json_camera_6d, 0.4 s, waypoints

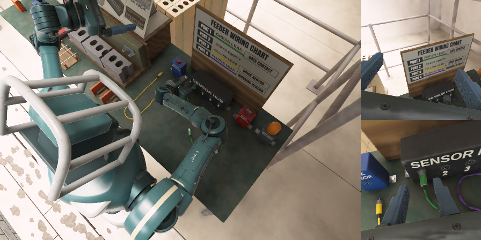R 31 -163 1111, 51 -30 80, 76 60 -26, 38. L -166 -328 666, 86 -31 39, 38 92 -10, 110. Base. Camera 1071, 0 -40 -92
{"right": {"position": [0.031, -0.163, 1.111], "rotation": [0.408, -0.740, -0.534, 0.756, 0.602, -0.258], "gripper": 0.038}, "left": {"position": [-0.166, -0.328, 0.666], "rotation": [0.329, -0.239, -0.913, 0.379, 0.920, -0.104], "gripper": 0.110}, "base": [0.000, 0.000, 0.000]}

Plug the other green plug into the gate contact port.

{"right": {"position": [0.031, -0.163, 1.111], "rotation": [0.408, -0.740, -0.534, 0.755, 0.603, -0.259], "gripper": 0.038}, "left": {"position": [-0.166, -0.328, 0.666], "rotation": [0.330, -0.239, -0.913, 0.379, 0.920, -0.104], "gripper": 0.110}, "base": [0.001, -0.005, 0.000]}
